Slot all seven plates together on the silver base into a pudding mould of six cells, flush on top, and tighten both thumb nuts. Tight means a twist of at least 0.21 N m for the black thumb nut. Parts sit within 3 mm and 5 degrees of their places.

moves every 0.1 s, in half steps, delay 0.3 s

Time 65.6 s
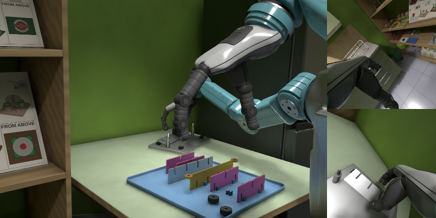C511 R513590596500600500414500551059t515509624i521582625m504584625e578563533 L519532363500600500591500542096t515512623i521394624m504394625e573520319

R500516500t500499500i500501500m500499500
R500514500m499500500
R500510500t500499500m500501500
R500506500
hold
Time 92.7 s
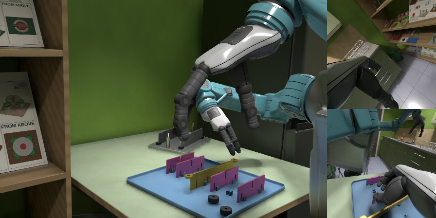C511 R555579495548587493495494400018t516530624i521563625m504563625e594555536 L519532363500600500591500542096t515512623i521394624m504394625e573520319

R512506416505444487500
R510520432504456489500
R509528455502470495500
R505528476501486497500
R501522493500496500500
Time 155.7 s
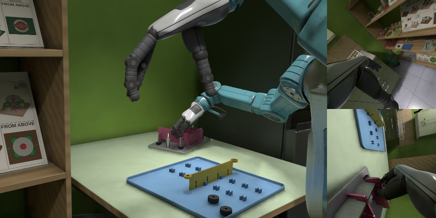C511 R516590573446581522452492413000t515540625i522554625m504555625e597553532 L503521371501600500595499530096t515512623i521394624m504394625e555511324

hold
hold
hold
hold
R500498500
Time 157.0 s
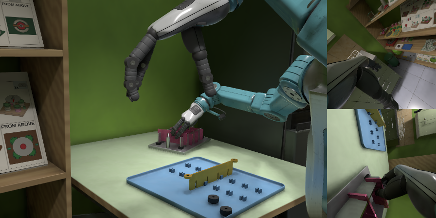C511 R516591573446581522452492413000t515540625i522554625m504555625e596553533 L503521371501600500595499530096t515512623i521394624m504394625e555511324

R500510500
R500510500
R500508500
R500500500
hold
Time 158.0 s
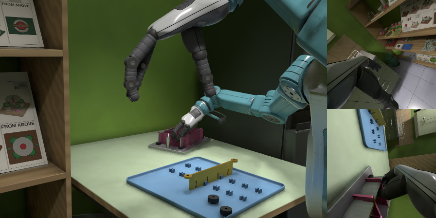C511 R516594573446581521451490413000t515540625i522554625m504555625e596554532 L503521371501600500595499530096t515512623i521394624m504394625e555511324

Rt500506498i499496498m500498499
Rt500499500i500501500m500501500
hold
Rt500498500i500502500m500502500
Rt500498500i500502500m500502500
Rt500497500i500503500m500504500
Rt500492500i500509500m500507500
Rm500505500
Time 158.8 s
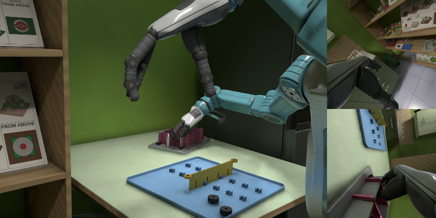C511 R516594573446581521451490413003t515538625i522556625m504557625e596554532 L503521371501600500595499530096t515512623i521394624m504394625e555511324

Ri499505500
Ri499500500
R500492500t500500499
R500476500
R502456495499498498500
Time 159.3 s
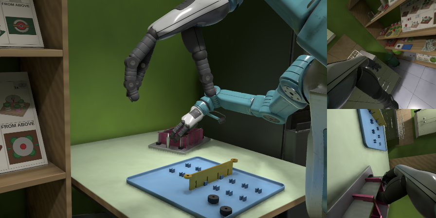C511 R516594573446581522451490413018t515530625i522564625m504563625e596554532 L503521371501600500595499530096t515512623i521394624m504394625e555511324

R503438488500494496500
R509442466499482492500
R517462440499470487500
R524482420497462484500e515482504
R528492409496456480500
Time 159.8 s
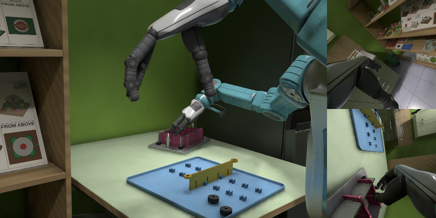C511 R516587572446582521452491413018t515530624i521563625m504563625e597551533 L503521371501600500595499530096t515512623i521394624m504394625e555511324

R527498403497452477500
R527500401496452476500
R529500400496452476500
R527498401499452477500e492484506
R526500399501452478500e488480507
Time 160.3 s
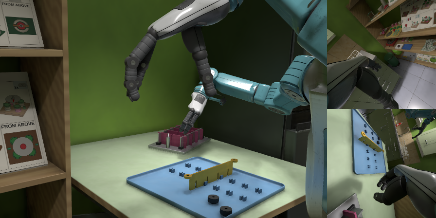C511 R523580550456590502485495401018t515530624i521563625m504563625e600547534 L503521371501600500595499530096t515512623i521394624m504394625e555511324

R528500398506452478500e484482507
R527500397508452479500e479482507
R527500397509454481500e468480507
R527500397509454481500
R528502398509454481500
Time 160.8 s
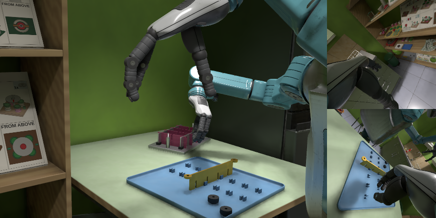C511 R530580525476597489523495403018t515530624i521563625m504563625e598543536 L503521371501600500595499530096t515512623i521394624m504394625e555511324

R523510412507460482500
R517522434505470487500
R510526458503482492500
R505526482498492496500e486506497
R502518495
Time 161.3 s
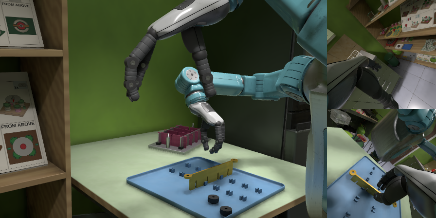C511 R538581497500600495562496422018t515530624i521563625m504563625e586538537 L503521371501600500595499530096t515512623i521394624m504394625e555511324

hold
R500500500500500500500
hold
R498500501
R498506501
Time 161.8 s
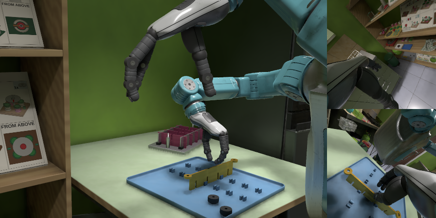C511 R540586491504600496569494427018t515530624i521563625m504563625e581537537 L503521371501600500595499530096t515512623i521394624m504394625e555511324

R499514498
R499524498
R497534499
R497534499
R499526498
R500516500501502502500
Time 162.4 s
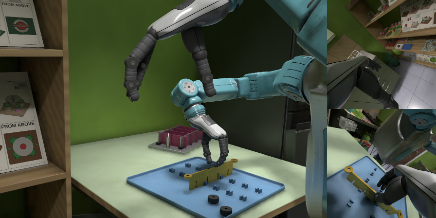C511 R539589491504600496569494428018t515530624i521563625m504563625e581537537 L503521371501600500595499530096t515512623i521394624m504394625e555511324

hold
R500500500500500500500
hold
R500500500t500499500i500501500m500499500
Rt500504500i500496500m500495500
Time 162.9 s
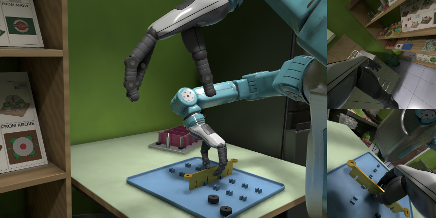C511 R539595491504600496568495427018t515530624i521563625m504563625e580537537 L503521371501600500595499530096t515512623i521394624m504394625e555511324

hold
Rm500495500
Rt500503500i500496500m500495500
Rt500503500i500496500m500495500
Ri500496501m500495500
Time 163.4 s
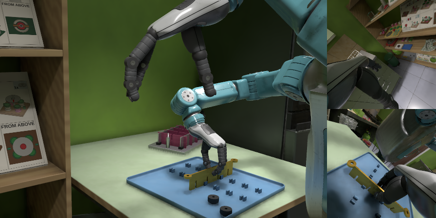C511 R539595491504600496568494427012t515533624i521560625m504560625e580537537 L503521371501600500595499530096t515512623i521394624m504394625e555511324

Rt500503501i500495500m500495500
Rt500503501i500494500m500499500
Rt500502499i500497499m500499499
Rt501507497i500496498m500497498
Rt501511495i499493496m500495497
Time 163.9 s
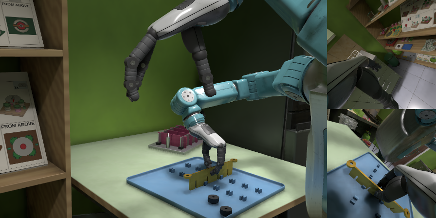C511 R539595491504600496568494427003t515536624i521555626m504553626e580537537 L503521371501600500595499530096t515512623i521394624m504394625e555511324

Rt502512496
R500492500t501512496i499493497m501495498
R500480500
R500462500
R498442501m500495498
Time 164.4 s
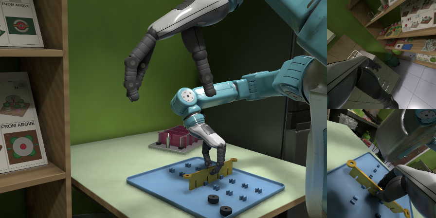C511 R539595491504600496568494427000t515538624i520552625m503552625e580537537 L503521371501600500595499530096t515512623i521394624m504394625e555511324

R499430503500502500500
R500428504500506500500e503494501
R497442519499516498500e512498502
R493462538499530498500
R487480556500546500500
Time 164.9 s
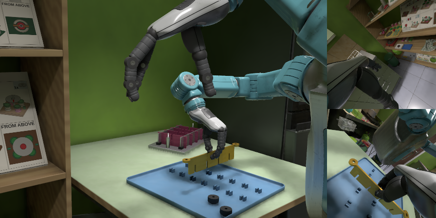C511 R539581491503600496567495426000t515538624i520552625m504552625e581538537 L503521371501600500595499530096t515512623i521394624m504394625e555511324

R487492569502556499500
R486498574500562500500
R485500576500562500500e543518494
R485500576502562499500e541508495
R487502575502562499500
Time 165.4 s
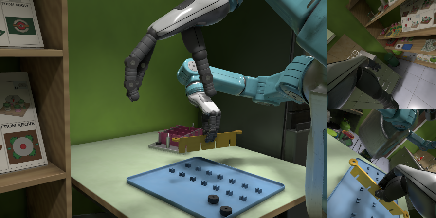C511 R537574503502600495541494409000t515538624i520552625m504552625e589541537 L503521371501600500595499530096t515512623i521394624m504394625e555511324

R487502575500562500500
R485500576500562500500
R484498574503562501500
R486500574503562501500e524500496
R486500574502562499500
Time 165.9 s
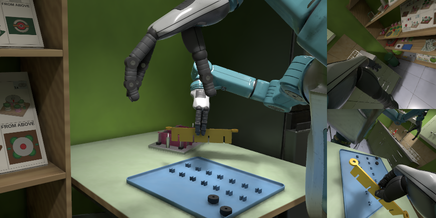C511 R533574523500600493484493402000t515538624i520552625m504552625e599545535 L503521371501600500595499530096t515512623i521394624m504394625e555511324

R485500576502562499500
R484498574503562501500
R484500574501562502500
R484500574501564502500
R484500574502564499500
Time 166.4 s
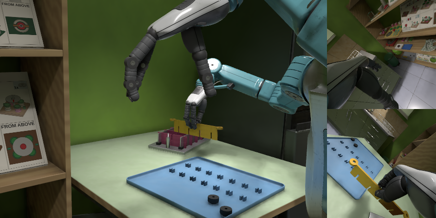C511 R529574546496600495428494431000t515538624i520552625m504552625e604546534 L503521371501600500595499530096t515512623i521394624m504394625e555511324

R484498574502562499500e507488501
R484498574503562501500
R484498574503562501500e492502501
R482500573503562501500e483510501
R480500574503562501500
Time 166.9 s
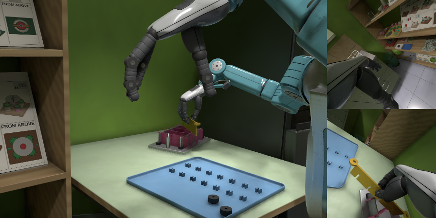C511 R525574566495600498402494483000t515538624i520552625m504552625e606545533 L503521371501600500595499530096t515512623i521394624m504394625e555511324

R483500571502560499500
R485508561502552499500
R487520545503540501500
R491524526503524501500
R496524511
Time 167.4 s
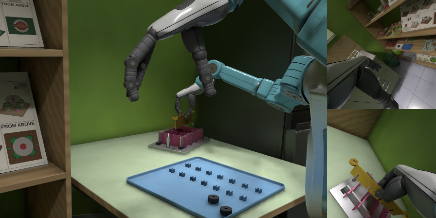C511 R522574584494600501406494533000t515538624i520552625m504552625e602545535 L503521371501600500595499530096t515512623i521394624m504394625e555511324

R499516503502502499500
hold
hold
R499500498t500512496i500494498
hold
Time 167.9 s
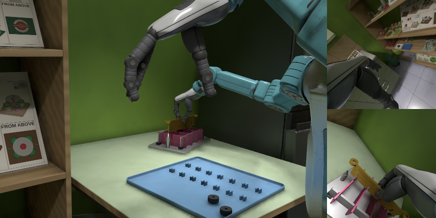C511 R521580591495600503415494552000t515538624i520552625m504552625e600545535 L503521371501600500595499530096t515512623i521394624m504394625e555511324

R498502501504496498500
R496504502505490498500
R494506501505488498500
R496508500
R500510500
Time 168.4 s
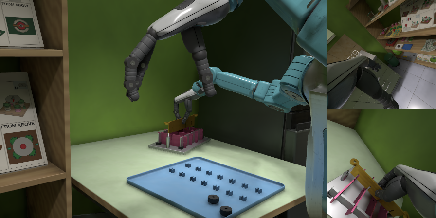C511 R520580591495600505413494550000t515538624i521553625m504552625e600545535 L503521371501600500595499530096t515512623i521394624m504394625e555511324

R502510499
R500510500
R500510500
R500510500
R500510500
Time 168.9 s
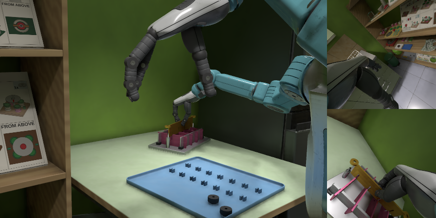C511 R520583591496600506411494546000t515538624i521553625m504552625e599546535 L503521371501600500595499530096t515512623i521394624m504394625e555511324

R500512500
R500512500
R500508500
hold
hold
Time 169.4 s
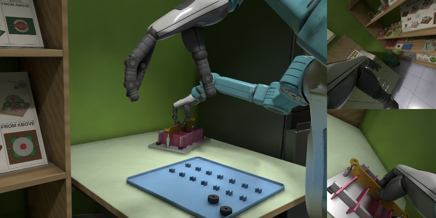C511 R520586591496600506411494546000t515538624i521553625m504552625e599547534 L503521371501600500595499530096t515512623i521394624m504394625e555511324

hold
R502498499501500502500
R504500500501498506500
R503502501501496506500
R503506501
R500510500
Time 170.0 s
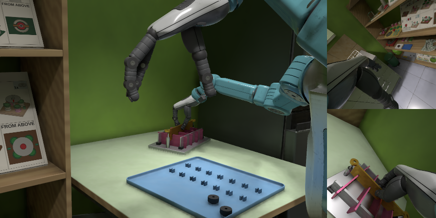C511 R520587591495600506411493546000t515538624i521553625m504552625e600547534 L503521371501600500595499530096t515512623i521394624m504394625e555511324

R500512500
R500510500
R502510499
R500510500
R500510500
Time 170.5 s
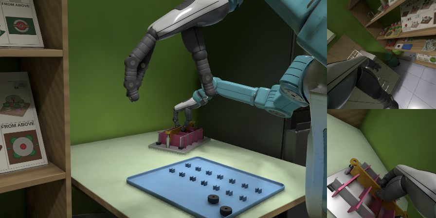C511 R520588592493600506411491544000t515538624i521553625m504552626e600549533 L503521371501600500595499530096t515512623i521394624m504394625e555511324

R500510500
R500510500m501494497
R500510500
R500510500
hold
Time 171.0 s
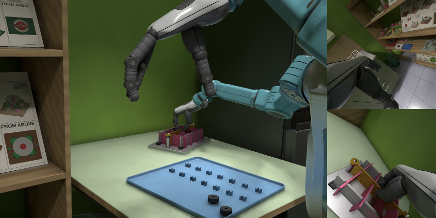C511 R520592592493600506411491544000t515538624i521553625m504552626e600550533 L503521371501600500595499530096t515512623i521394624m504394625e555511324

R502504499
hold
hold
R500500500
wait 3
Rt500509497i500495498m500496498
Rt500504499i500498499m500498499
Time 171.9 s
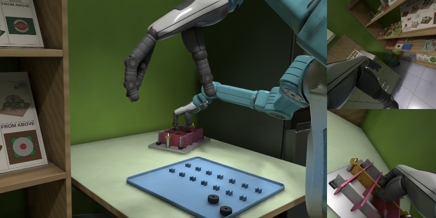C511 R520593592493600506411491544000t515538624i521553625m505552625e600551533 L503521371501600500595499530096t515512623i521394624m504394625e555511324

Rt500499500i500501500m500501500
Rt500499500i500501500m500501500
Rt500498500i500502500m500502500
Rt500498500i500502500m500502500
Rt500495500i500506500m500506500
Rt500493500i500508500m500509500
Rt500496500
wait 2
R500490500
R500478500
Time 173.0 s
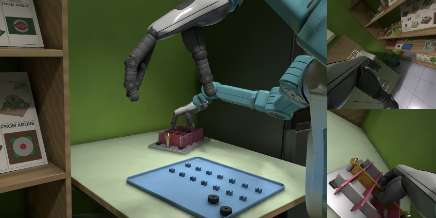C511 R520593592493600506411491544016t515530624i521562625m504562626e600551533 L503521371501600500595499530096t515512623i521394624m504394625e555511324

R500462500
R500450500
R500450500
R500462500
R500480500
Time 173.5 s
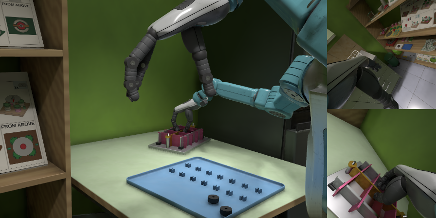C511 R520588592493600506411491544018t515530624i521563625m504563626e600550533 L503521371501600500595499530096t515512623i521394624m504394625e555511324

hold
hold
hold
Rt500496501i500505501m500498498
Rt500484503i499519503m500487487
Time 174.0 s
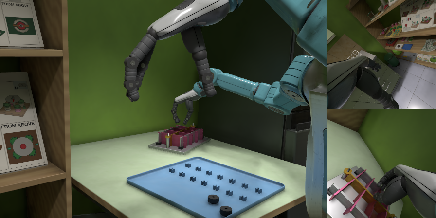C511 R520580592493600506411491544018t515530624i521563625m504563626e600547534 L503521371501600500595499530096t515512623i521394624m504394625e555511324

Rt500470502i496531501m501481469
Rt500465498i495534497m502483460
Rt501472496i496524495m501493467
hold
Rt500493498m500500493
Rm500501496
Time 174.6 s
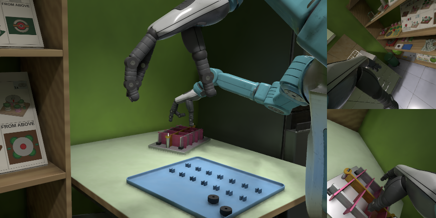C511 R520580592493600506411491544056t515499626i517598626m506542589e600547534 L503521371501600500595499530096t515512623i521394624m504394625e555511324

Rm500501496
hold
R500500496500498500500t500509501i499488502
R502500484500488500500t500515501i499483502
R505498465500474500500t500516501i500483501
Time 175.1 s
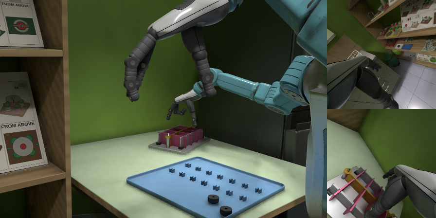C511 R520580592493600506411491544072t515488623i516605623m506543575e600547534 L503521371501600500595499530096t515512623i521394624m504394625e555511324

R508498442500458500500t500514500i500487500
R510498424499446498500t500514500i500487500
R510496413499438498500t500513500i500487500
R508496409499434498500t500511500i500495500
R511498410497434499500t500503500i500495500
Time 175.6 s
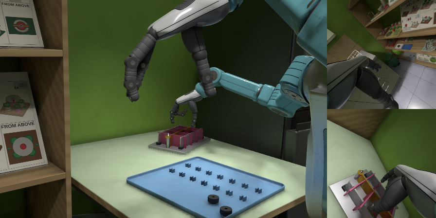C511 R521580584492600505404491527045t515505624i515586625m506544574e603549533 L503521371501600500595499530096t515512623i521394624m504394625e555511324

R511498410497434497500t500502500e502500499
R510498408498434496500t500502500e499494503
R509498406498434496500t500502500i500498500
R510500408499434498500t500500501i500499500
R510500408499434498500t500501500i500498500
